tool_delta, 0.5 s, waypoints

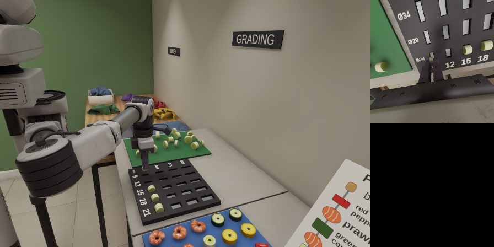R -135 435 699, 0 100 0, 37 0 -93, 7. Base. Camera 492, 1 36 93, 100 -3 0

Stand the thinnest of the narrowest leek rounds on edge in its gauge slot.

R500500511500500500498 B500499500
